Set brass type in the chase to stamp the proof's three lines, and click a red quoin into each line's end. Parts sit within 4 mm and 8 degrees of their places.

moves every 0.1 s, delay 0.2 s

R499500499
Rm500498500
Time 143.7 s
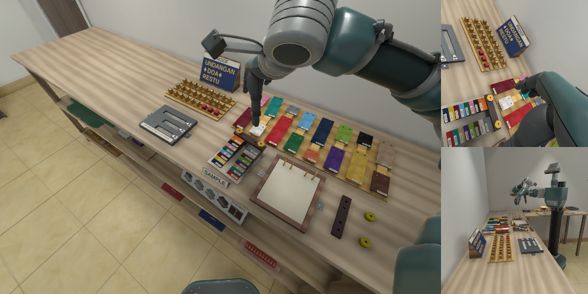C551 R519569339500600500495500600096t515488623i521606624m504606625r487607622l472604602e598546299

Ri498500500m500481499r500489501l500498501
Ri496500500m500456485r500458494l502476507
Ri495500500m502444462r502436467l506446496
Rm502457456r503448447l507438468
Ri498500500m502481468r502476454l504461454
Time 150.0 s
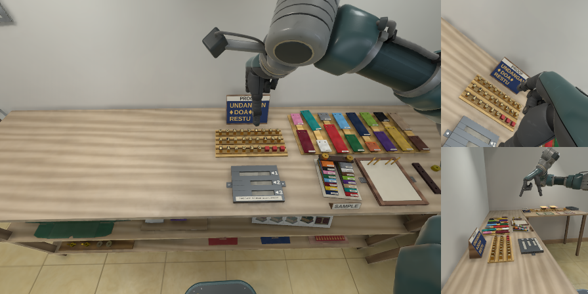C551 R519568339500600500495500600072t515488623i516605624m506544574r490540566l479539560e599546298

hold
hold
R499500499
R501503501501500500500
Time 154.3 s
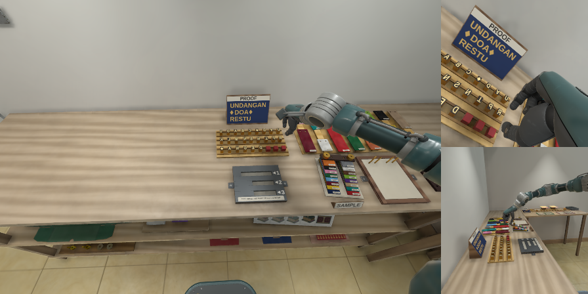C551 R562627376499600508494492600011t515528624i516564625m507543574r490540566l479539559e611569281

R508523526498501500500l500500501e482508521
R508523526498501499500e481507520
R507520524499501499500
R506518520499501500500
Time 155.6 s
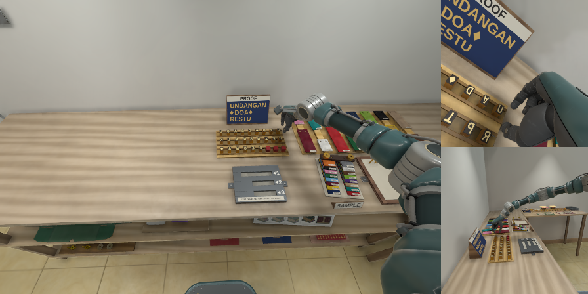C551 R569645396499600502497498600013t515527624i515566625m506544575r490540567l479539560e598576295

R493502500
hold
hold
hold
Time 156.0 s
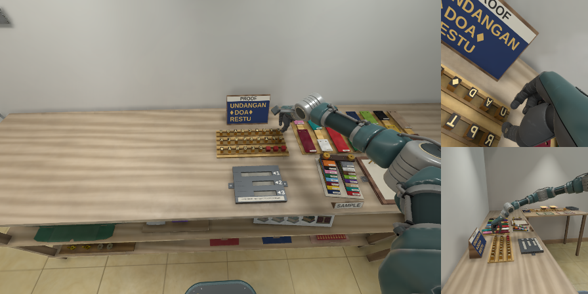C551 R567646397500600502496498600013t515527624i515566625m506544575r490540567l479539560e596576296

hold
R499505504500499500500
R498511507
R498515506
R499513502
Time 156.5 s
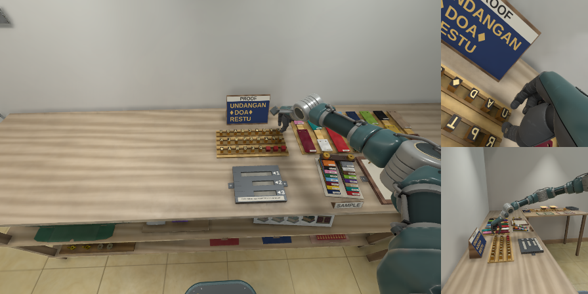C551 R567648399500600501495499600013t515527624i515566625m506544575r490540567l479539560e595577297

R499508499
R499502498500500500500
hold
hold
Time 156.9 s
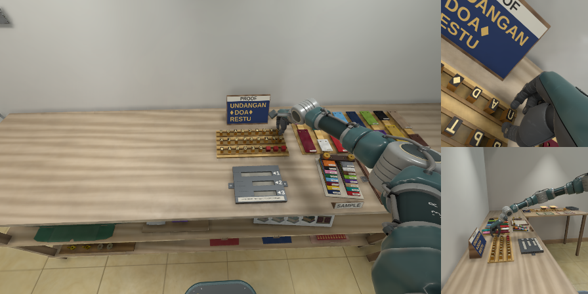C551 R567652400500600501495499600013t515527624i515566625m506544575r490540567l479539560e592580298

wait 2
R499499499t500504500i500497500
R498500499
Ri500497500
Rt500503500i500496500
Rt500503500
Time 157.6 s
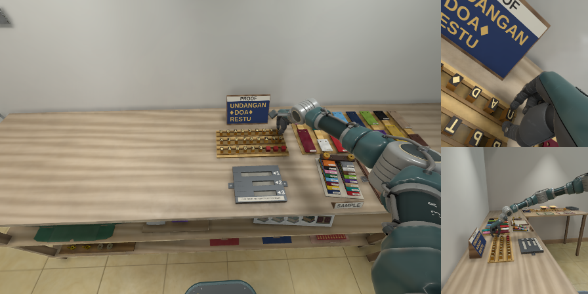C551 R567653400500600501495499600009t515530624i515564625m506543575r490540567l479539560e592580298

R499498498t500501500i501496500
R499495498i500498499r500500499l500500499
R500492499t500506498i501494498m500500498r500500498l500500498
R499487499t501511497i501491497m500500497r500500497l501500497
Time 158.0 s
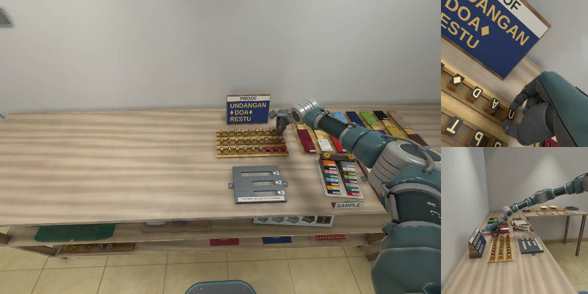C551 R566652400500600501495499600007t515531624i516562626m506543575r490540567l479539560e592580298

R498485498r500500497
R496484492t501511497i501491497m500500497r500500497l501501497
R495486484501500500500t501510497i502490497m500500497r500500497
R490489471503500500500m500500497r500500497l501501498e523491481
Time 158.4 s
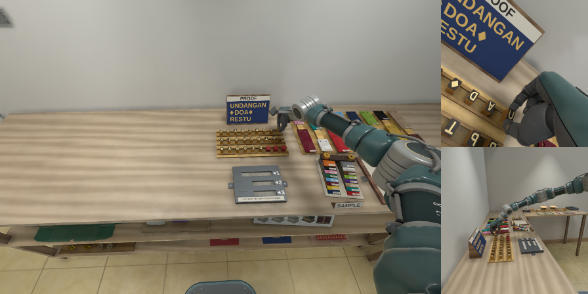C551 R566647399500600501495499600005t515532624i515561625m506544572r490540563l479539557e594577297

R486494458504500500500m500500497r500500497l500500498
R483497451505500500500
R482499449505500500500i501490497m500500497r500501497l500500498
R482500449505500500500
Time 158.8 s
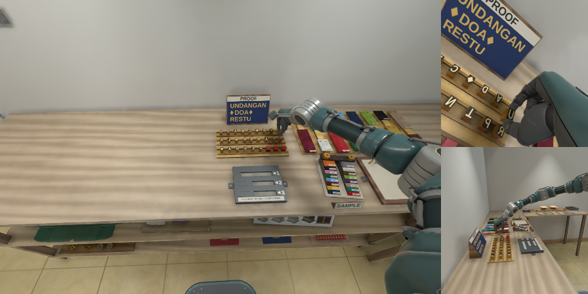C551 R563644389500600505495495600005t515533624i516561625m507544569r490540561l479540555e602575290

R482500449504500501500m500500497r500501498l500501498
R482499450504500501500
R482499450504500500500m500500497r499501498
R483501454504500500500e510499481
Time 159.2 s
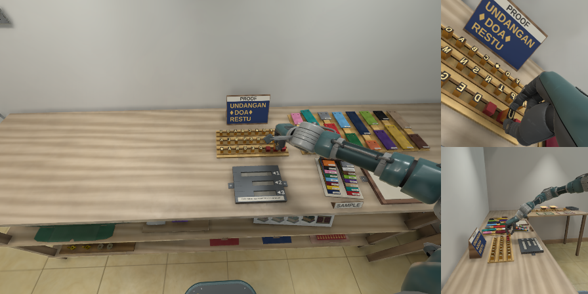C551 R555644366500599513496487599005t515533624i516561625m507544565r490541558l479540552e613576275

R486503460504500500500m500501498l500501499
R490505471r500502499
R493506481501500500500
R496504491
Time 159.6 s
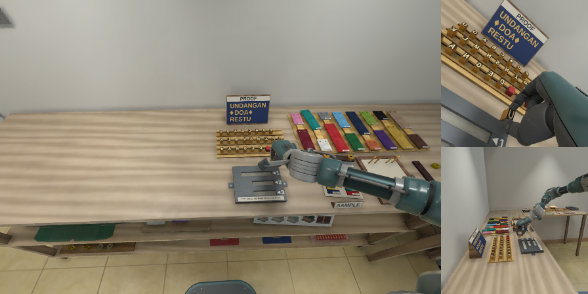C551 R549645348500598520496480598005t515533624i516561625m507544563r490542556l478541551e616577269

hold
hold
hold
hold
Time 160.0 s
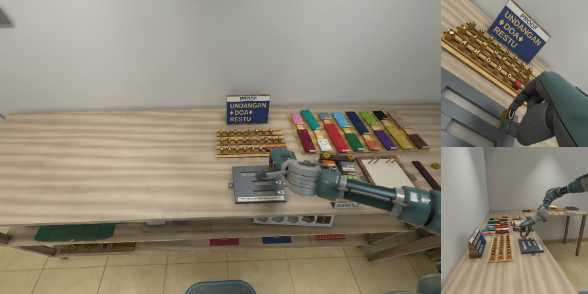C551 R548647345500598520496480598005t515533624i516561625m507545562r490543556l478542551e616578268

R500504499501500501500
R501510498501501502500
R501511498
R500508499501500501500
R500505499
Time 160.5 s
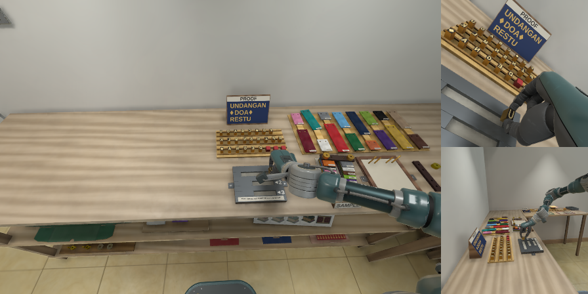C551 R549650345498598521497479598005t515533624i516561625m507545562r490543556l478542551e616579267

R500504499
R500502498
R500501498499500500500
R500501499496500500500
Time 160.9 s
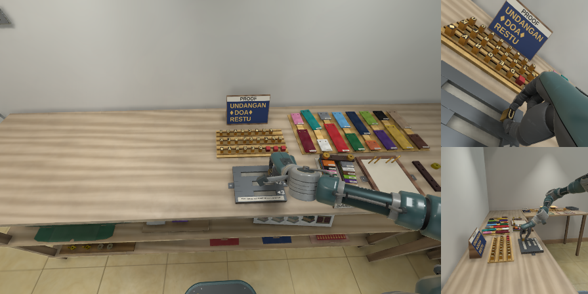C551 R549652345497598521497478598005t515533624i516561625m507545562r490543556l478542551e616580267

R500502502492500499500
R500504504488500499500
R500503505486500499500
R500501503490500499500
